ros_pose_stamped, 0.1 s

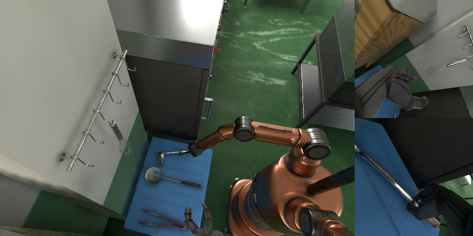R 589 -153 811, -5 24 -97, 23 -94 -24, 0, tips 13 35 102, 14 43 103, 5 37 57, -8 34 51. L 519 253 1387, 48 -87 9, -76 -37 53, 46, tips 12 -10 104, 18 -68 105, 3 -68 105, -11 -69 102. Camera 551 364 2175, 12 -48 -87, -97 -23 0
right_pose: {position: {x: 0.5888, y: -0.1528, z: 0.8108}, orientation: {x: -0.985, y: -0.117, z: 0.009, w: 0.123}}
right_gripper: {position: 0.0000}
right_thumb: {thumb_x: 0.0131, thumb_y: 0.0354, thumb_z: 0.1019}
right_index: {index_x: 0.0144, index_y: 0.0427, index_z: 0.1025}
right_middle: {middle_x: 0.0055, middle_y: 0.0366, middle_z: 0.0569}
right_ring: {ring_x: -0.0083, ring_y: 0.0338, ring_z: 0.0512}
left_pose: {position: {x: 0.5186, y: 0.2528, z: 1.3873}, orientation: {x: 0.653, y: -0.169, z: 0.507, w: 0.536}}
left_gripper: {position: 0.0459}
left_thumb: {thumb_x: 0.0124, thumb_y: -0.0099, thumb_z: 0.1042}
left_index: {index_x: 0.0181, index_y: -0.0683, index_z: 0.1054}
left_middle: {middle_x: 0.0033, middle_y: -0.0684, middle_z: 0.1049}
left_ring: {ring_x: -0.0109, ring_y: -0.0694, ring_z: 0.1020}

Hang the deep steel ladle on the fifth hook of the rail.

right_pose: {position: {x: 0.5890, y: -0.1527, z: 0.8128}, orientation: {x: -0.985, y: -0.117, z: 0.009, w: 0.123}}
right_thumb: {thumb_x: 0.0131, thumb_y: 0.0324, thumb_z: 0.1028}
right_index: {index_x: 0.0136, index_y: 0.0449, index_z: 0.1030}
right_middle: {middle_x: 0.0055, middle_y: 0.0367, middle_z: 0.0547}
right_ring: {ring_x: -0.0083, ring_y: 0.0349, ring_z: 0.0492}
left_pose: {position: {x: 0.5186, y: 0.2527, z: 1.3872}, orientation: {x: 0.653, y: -0.169, z: 0.507, w: 0.536}}
left_gripper: {position: 0.0457}
left_thumb: {thumb_x: 0.0126, thumb_y: -0.0098, thumb_z: 0.1042}
left_index: {index_x: 0.0182, index_y: -0.0686, index_z: 0.1049}
left_middle: {middle_x: 0.0030, middle_y: -0.0679, middle_z: 0.1050}
